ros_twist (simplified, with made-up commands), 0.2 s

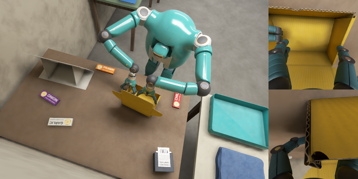R 482 -64 24, 49 8 -87, -14 99 2, 30, tips 0 -23 130, 12 24 131, -12 23 131. L 460 97 96, 7 2 -100, -13 99 1, 126, tips 0 76 145, 12 -75 146, -12 -74 146. Base. Camera 948 246 1146, -42 -22 -88, -56 83 5

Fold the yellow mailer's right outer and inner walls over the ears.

right_twist: {linear: {x: 0.004, y: -0.004, z: 0.123}, angular: {x: 0.00, y: 0.00, z: 0.00}}
right_gripper: {position: 0.068}
right_thumb: {thumb_x: 0.000, thumb_y: -0.060, thumb_z: 0.075}
right_index: {index_x: 0.000, index_y: 0.070, index_z: 0.076}
right_middle: {middle_x: 0.000, middle_y: 0.052, middle_z: 0.076}
left_twist: {linear: {x: -0.016, y: 0.043, z: 0.091}, angular: {x: 0.02, y: -0.04, z: 0.00}}
left_gripper: {position: 0.126}
left_thumb: {thumb_x: 0.000, thumb_y: 0.000, thumb_z: 0.000}
left_index: {index_x: 0.000, index_y: 0.000, index_z: 0.000}
left_middle: {middle_x: 0.000, middle_y: 0.000, middle_z: 0.000}
cmd_vel: {linear: {x: 0.000, y: 0.000}, angular: {z: 0.00}}
